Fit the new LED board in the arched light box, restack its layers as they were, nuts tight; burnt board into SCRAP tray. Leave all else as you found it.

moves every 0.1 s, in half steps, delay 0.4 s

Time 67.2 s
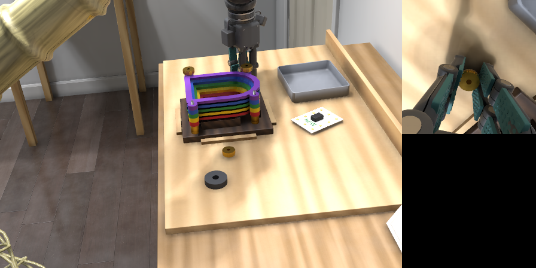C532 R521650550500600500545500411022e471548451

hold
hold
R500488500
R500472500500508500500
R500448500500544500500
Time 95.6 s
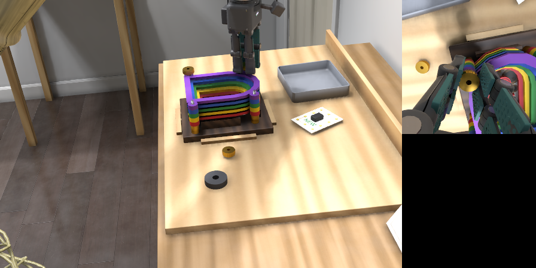C532 R522630526500600500471500404022e459532432

R498498500500388502500e528542476
R498498500500390502500
R498498500500390502500e523540479
R500498500500392500500
R500498500500392502500e520538485
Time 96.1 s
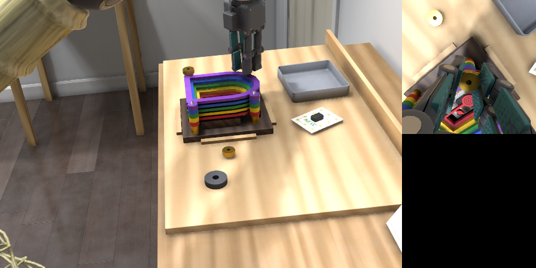C532 R522630526500600500570500428022e468544422

R500498502500390502500
R498498502500390500500e518536488
R498498502500392500500
R500498500500392502500e516534490
R500498502500394502500
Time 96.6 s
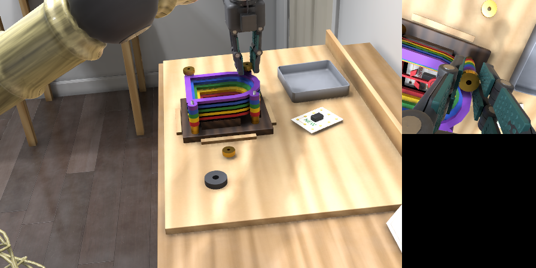C532 R522630526500600500598500522022e474554417

R500502502500394500500e513532492
R500500500500396500500
R500500502500406500500e511528494
R500496502500442500500
R500496502
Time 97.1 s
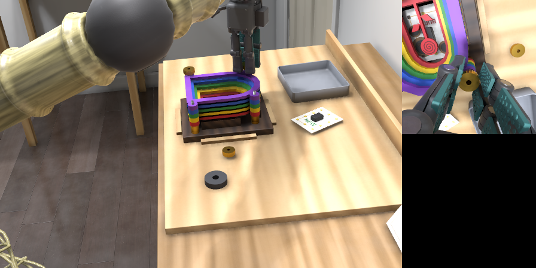C532 R522629526500600500534500594022e478563415

R500490502
R498490502
R498492502
hold
hold
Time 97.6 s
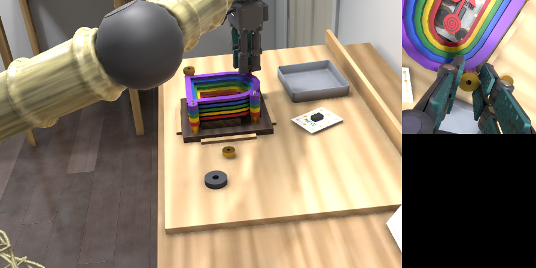C532 R522629526500600500470500596022e480568413

R500498500500506500500
R498486502500544500500
R493476507500582500500e487468508
R483476522500600500500e485462520
R473484534500602500500e485460532
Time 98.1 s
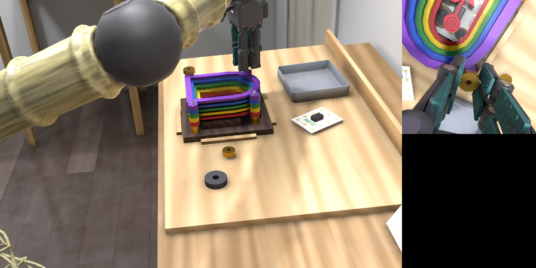C532 R522628526500600500471500596022e480567414

R464494549498600500500e468428552
R455498558500598498500e442388578
R450506561500600498500e430384589
R453516558500600498500e443418585
R464536549500602500500e463452573
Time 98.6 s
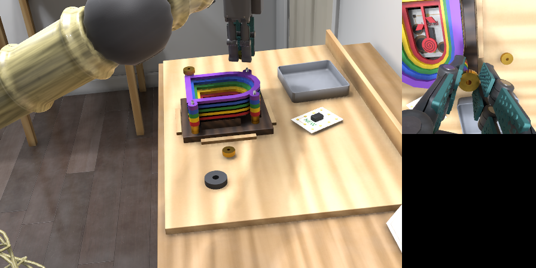C532 R519624530499600500539500592022e477559418

R475558535500604500500e474472565
R480572523500606500500
R488578512500606500500
R495576503500604500500
R500560500500594498500e479486549
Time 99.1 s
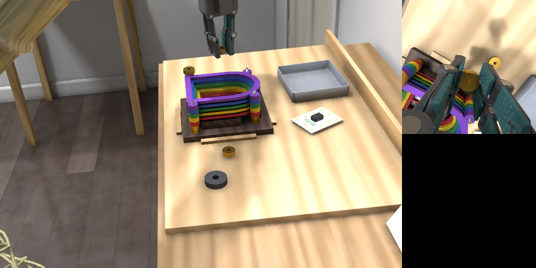C532 R508628545500600500597500524022e463536439

R500542500500574498500
R498530500500540498500
R498522500500512500523
R500512500
hold
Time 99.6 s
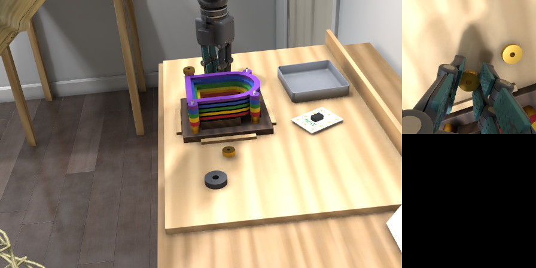C532 R505647548500600500576500435022e457531455

R500502500
hold
hold
hold
hold
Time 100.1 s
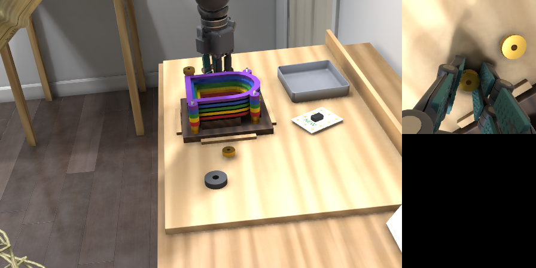C532 R505652548500600500563500422022e456531459

hold
hold
R500490502
R500474502500506500500
R498450500500540500500
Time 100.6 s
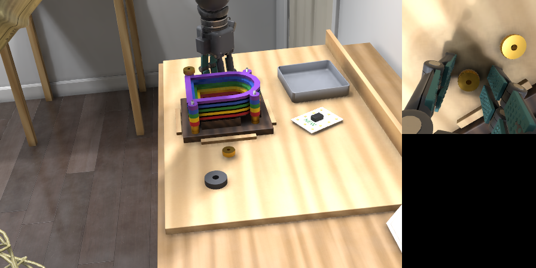C532 R505652548500600500563500422045e456531459

R498432498500576500500e447454518
R498414500498594500500e432444522
R495406495498600500500e422442525
R487412482498602500500e412438521
R472428468500600500500e407440515
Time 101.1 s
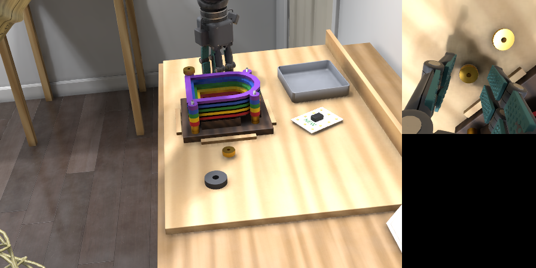C532 R505645548500600500546500411046e453528459

R459452449500600500500e402440510
R449472434498602500500e398444509
R449486434498602500500e398454517
R454496443498600500500e404466532
R466500457498600500500e414480548
